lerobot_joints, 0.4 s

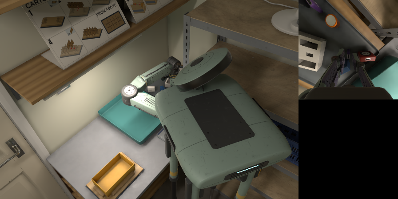R joints -51 98 84 121 -100 -91 39, 633 -74 59, 0 0 -100, -94 33 0, 21. Torso joints 618. Base. Camera -563 380 1300, 68 -15 -71, -30 -95 -9
{"j1.pos": -50.7, "j2.pos": 98.2, "j3.pos": 83.8, "j4.pos": 120.6, "j5.pos": -100.0, "j6.pos": -91.1, "j7.pos": 38.9, "grip.pos": 18, "t1.pos": 618.0, "forward.pos": 0.0, "left.pos": 0.0, "turn_left.pos": 0.0}

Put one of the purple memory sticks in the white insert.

{"j1.pos": -50.7, "j2.pos": 97.7, "j3.pos": 84.6, "j4.pos": 120.7, "j5.pos": -99.2, "j6.pos": -90.8, "j7.pos": 39.1, "grip.pos": 6, "t1.pos": 618.0, "forward.pos": -0.1, "left.pos": 0.0, "turn_left.pos": 0.0}
